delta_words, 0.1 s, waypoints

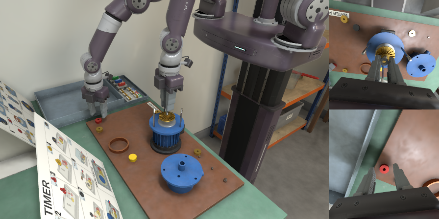R -256 581 801, 0 100 1, 95 0 -31, 44. L 24 447 674, -1 100 0, 54 0 -84, 21. Base. Camera 639, 2 57 82, 100 -3 0

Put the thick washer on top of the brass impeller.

R right 0 tipaway 0 L right 1 down 4 near 4 close 21 B500500500
